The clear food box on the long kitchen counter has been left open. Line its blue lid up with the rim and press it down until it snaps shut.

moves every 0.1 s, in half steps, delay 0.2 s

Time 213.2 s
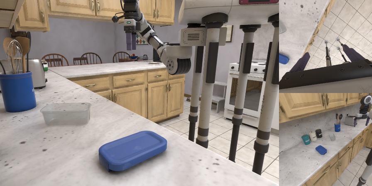C515 R489508469500600499515501599110e507481552

hold
R500502491
R503508479499498502500
R506514457500494504500e460502473
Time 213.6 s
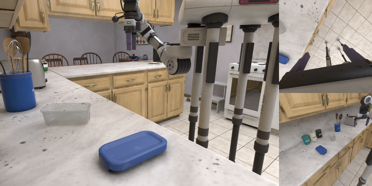C515 R489508468500600499515501599110e507480552

R509522436499490506500e433508453
R510530414499486506500e414512433
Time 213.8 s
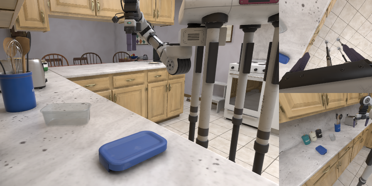C515 R490509464498600499513501599110e503480550

R512534401497484510500e419504420
R512536397496480511500e419508408
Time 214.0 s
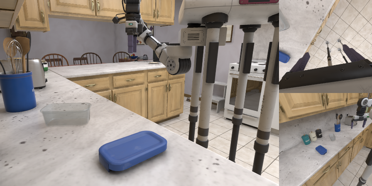C515 R491512456496600498508502600110e495481543

R512536397497478514500e417518395
R513538395497476514500e428516392
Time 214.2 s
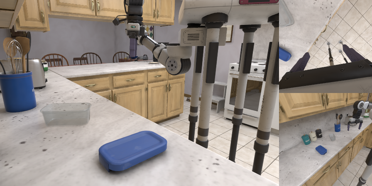C515 R492516445492600497501503600110e486481533

R512538394497474514500e438520387
R513536395496474516500e448518388
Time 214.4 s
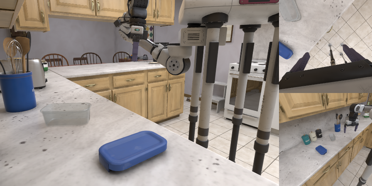C515 R494520434488599495493504600110e478483521

R513538395494474515500e462516392
R512538394494472515500e466526389
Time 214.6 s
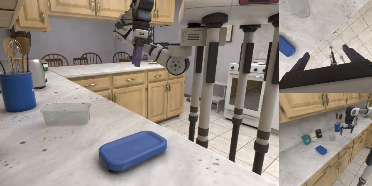C515 R495524423483598493483504598110e473485509

R512538394496472516500e477524390
R512540394496474516500
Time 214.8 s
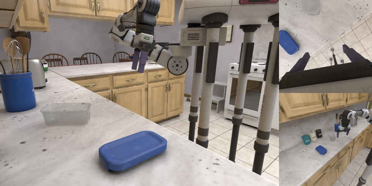C515 R497528411479597490473505596110e469487497

R512540397497474514500
R511538396495476513500e496528401
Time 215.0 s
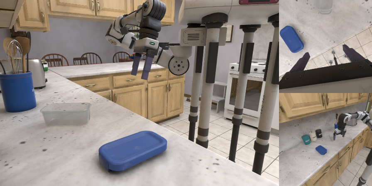C515 R498532400474596486464504593110e468489486

R511540396495478513500e497540400
R513542395496478511500
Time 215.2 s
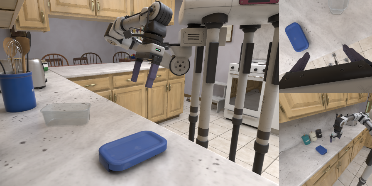C515 R500536389471594483456503590110e468491476

R512542397498480512500
R511540403497484510500
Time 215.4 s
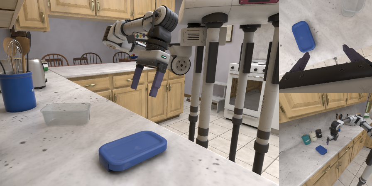C515 R502541378469593480449502586110e468494465

R511538412496488507500
R508530429e522512446
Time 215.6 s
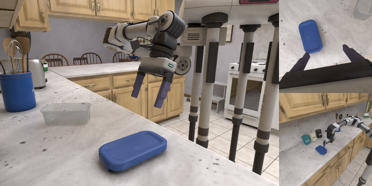C515 R503545368467592477444500583110e471497456

R505520450499498502500
R501510473
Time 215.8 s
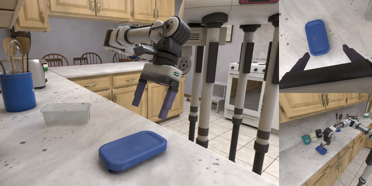C515 R505549360466591476441500581110e473498450

R499504490
hold
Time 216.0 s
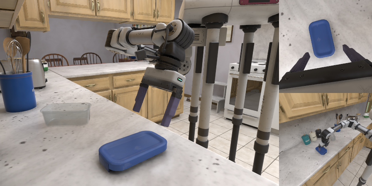C515 R505550357466591476441500581110e474499447

hold
hold
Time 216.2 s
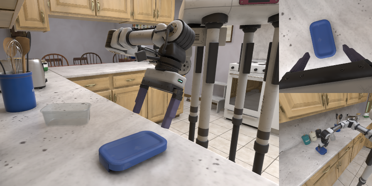C515 R505550356466591475441500581110e474499447

R491508492
R480520482
R469536469500498500500
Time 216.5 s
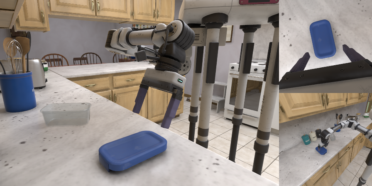C515 R504550356466591475441500581110e474499447

R462548462
R462556465
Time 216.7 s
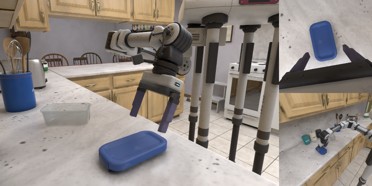C515 R501554353466591475441500581110e474502445

R470554472e499524490
R482542483
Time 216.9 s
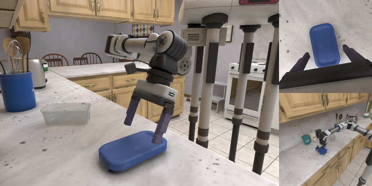C515 R497560349466591475441500580110e474506444

R489526491
R497514498
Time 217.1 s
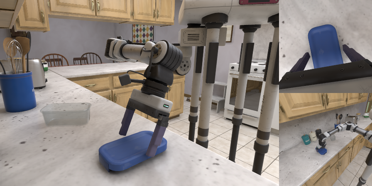C515 R495565347466591475441500581110e474508443

hold
hold
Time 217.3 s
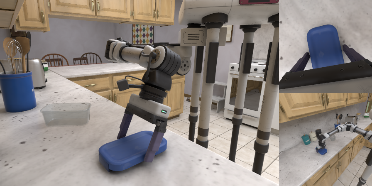C515 R494567346466591475441500580110e474509443

R500500500
R500500500500500500493
hold
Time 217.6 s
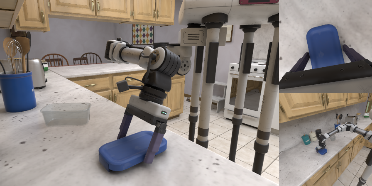C515 R494567346466591475441500580110e474509443

R500500500500500500493
hold
R500500500500500500493
R500500500500500500493
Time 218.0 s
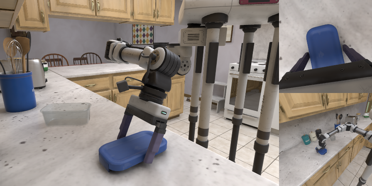C515 R494567346466591475441500580103e474509443

R500500500500500500493
hold
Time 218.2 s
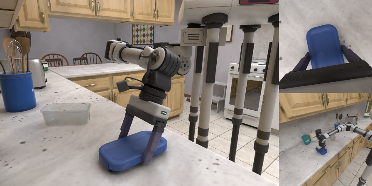C515 R494567346466591475441500580097e474509443

R500498500
R500486500500500500493
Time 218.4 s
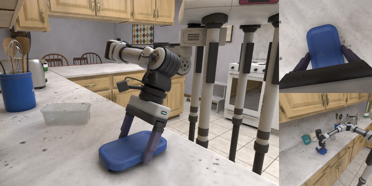C515 R494567346466591475441500580097e474509443

R500468500
R499444502
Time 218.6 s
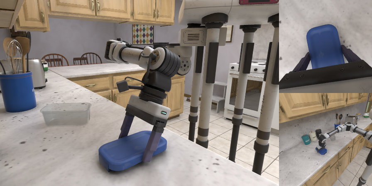C515 R494566346466591475441500580097e474508443

R492424507e504460514
R472416521500504500500
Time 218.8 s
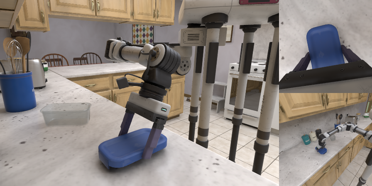C515 R494562346466591475441500580097e474506443

R452424540500508500500
R434452557500516500500
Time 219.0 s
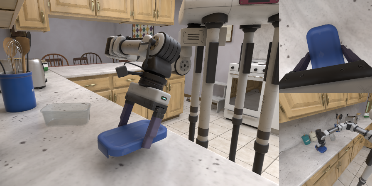C515 R493553347466591475441500580097e474501446

R419476567500524500500e477484565
R414494571500532500500e479486566
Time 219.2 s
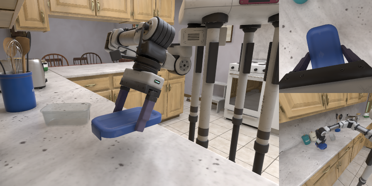C515 R487546352465591476444500583097e472499452

R412498574500534500500
R412500574502536501500
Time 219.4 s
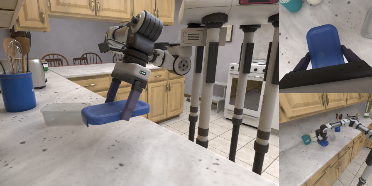C515 R478544359463591479452501588097e469498459

R412500574502536501500
R413500573500536500500e489496556
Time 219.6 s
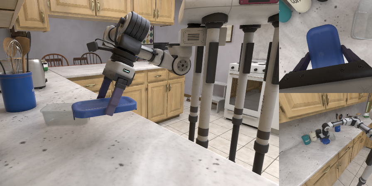C515 R469544367461591484464501593097e467498466

R413500573499532502500e491494557
R413500573499526502500e492498560
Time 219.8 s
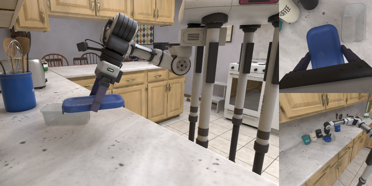C515 R459544375459591490477500597097e466498472

R416502572500520500500e493502558
R422506564500512500500e494508556
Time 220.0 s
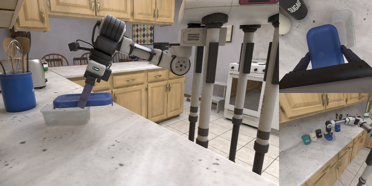C515 R450544383458590494488501599097e465498478

R435512555e494512547
R458522534e494516531
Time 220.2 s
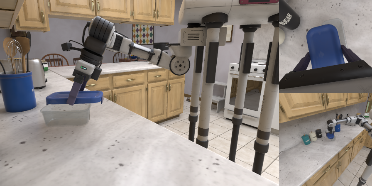C515 R441545390458591497494501600097e464498484

R479526516e497510514
R495518504e498506503
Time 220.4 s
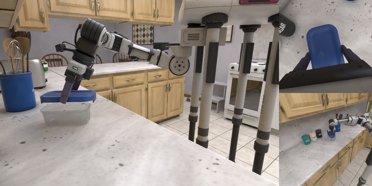C515 R434546395457590497495501600097e463500488

R499506502
hold
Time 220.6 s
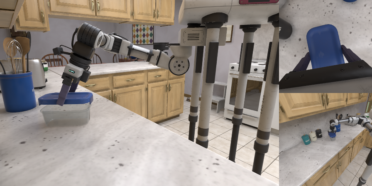C515 R433549396457590497495501600097e463501489

hold
hold
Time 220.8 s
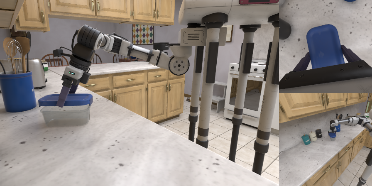C515 R433549396457590497495501600097e463501489

R504500498502500505500
R506502497501500510500
R508504498499500511500
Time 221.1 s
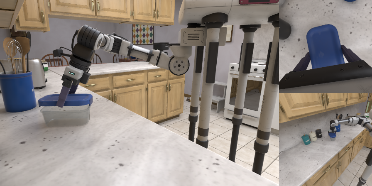C515 R433549396456590497495500600097e463501489

R503506502499500506500
R498508503
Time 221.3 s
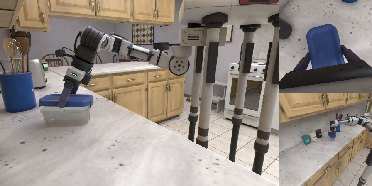C515 R434550396452588497495500600097e463500489

R493508501
R490504501
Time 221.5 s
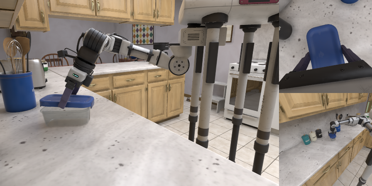C515 R434551396452588497495500600097e463501489

R490502501
R489504503498500496500
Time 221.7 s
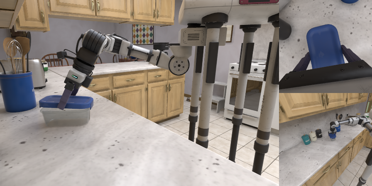C515 R433551396452588497495500600097e463501489

R492506502493500492500
R496508502490500490500
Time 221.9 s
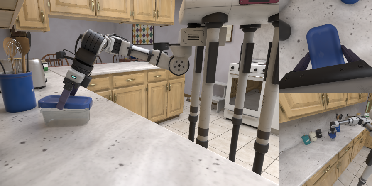C515 R432552397453588497495501600097e463502489

R499508502489500491500
R502508501489500496500
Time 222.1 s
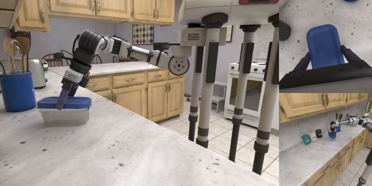C515 R431552397456590494495505600097e462504491

R502506497491500500500
R500504491
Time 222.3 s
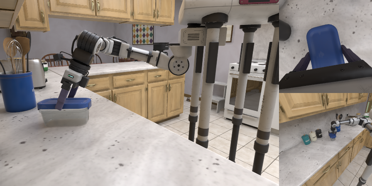C515 R432553397458590490495509599097e462505494

R501502489500500500500
R501502489504500500500e501492482
